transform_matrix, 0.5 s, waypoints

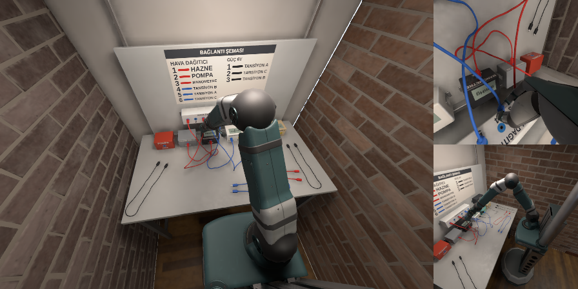R 689 123 197, 78 -41 -47, 11 83 -54, 1, tips 14 36 124, 15 60 126, 6 45 63. Base. Head -7 50. Camera 16 164 811, 64 -8 -77, -12 -99 0
matrix: -0.613 0.107 0.782 0.689 -0.375 0.833 -0.408 0.123 -0.695 -0.543 -0.470 0.197; gripper: 0.001; thumb: 0.014 0.036 0.124; index: 0.015 0.060 0.126; middle: 0.006 0.045 0.063
base: 0.000 0.000 0.000
head: -0.119 0.874

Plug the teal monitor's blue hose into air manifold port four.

matrix: -0.620 0.122 0.775 0.711 -0.364 0.830 -0.422 0.116 -0.695 -0.544 -0.470 0.200; gripper: 0.000; thumb: 0.016 0.049 0.120; index: 0.018 0.046 0.121
